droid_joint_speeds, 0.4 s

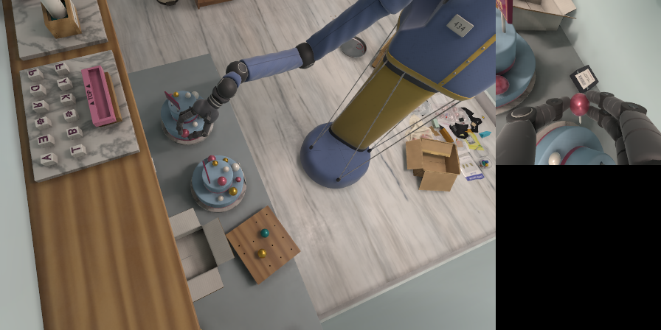R joints 10 26 21 95 -32 -58 83, 854 -691 236, 72 -28 -63, 18 -81 56, 25, tips 0 -24 176, 15 22 177, -15 24 178. Torso joints 934. Base. Camera 1157 -250 1262, -31 -13 -94, -57 82 7

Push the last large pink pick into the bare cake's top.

[-0.14, -0.06, -0.12, 0.19, 0.84, -0.05, 0.07, 0.93, 0.000, 0.000, 0.000, 0.000, 0.000, 0.000, 0.000, 0.000, 0.000, 0.000, 0.000, 0.000, 0.000]
